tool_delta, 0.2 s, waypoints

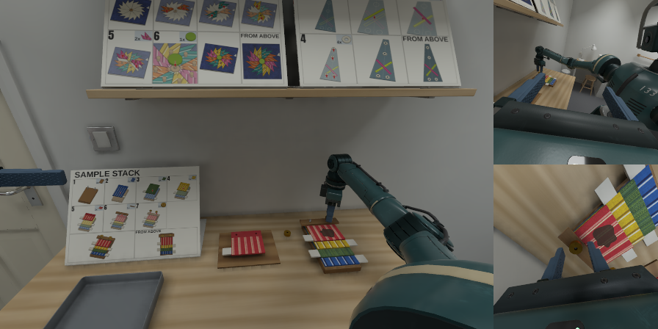R 311 457 589, 0 100 -2, -41 -2 -91, 44. L -256 120 178, 98 7 19, 19 -3 -98, 110. Base. Camera 534, 0 39 92, 100 0 0

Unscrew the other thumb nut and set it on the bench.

R501499510500500500500 L500500500 B500500500
